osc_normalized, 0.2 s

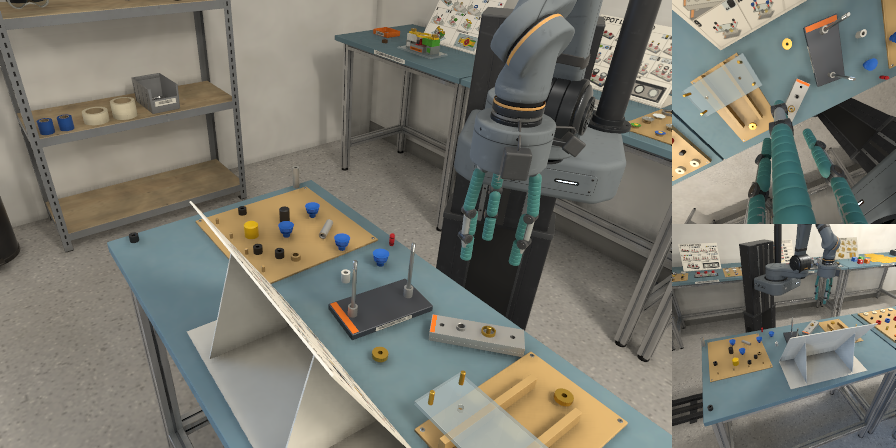R 408 5 239, 1 1 -100, -32 -95 -1, 64. Base. Camera 1089 20 678, -79 -30 -54, -37 93 2

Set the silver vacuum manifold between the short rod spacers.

[-0.063, 0.004, -0.145, 0.004, 0.003, -0.227, -0.49, 0.000, 0.000, 0.000]
